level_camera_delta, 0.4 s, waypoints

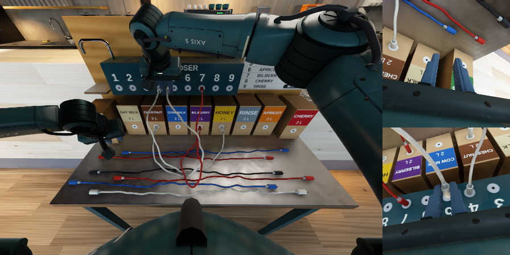R -86 202 440, 1 87 49, -100 1 0, 14. L -287 349 331, -18 86 48, -93 0 -36, 26. Base. Head 0 41. Camera 1302, 0 66 75, 100 0 0

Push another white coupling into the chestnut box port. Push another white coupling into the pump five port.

R499533514500500500486 L404500485499462500500 B500500500
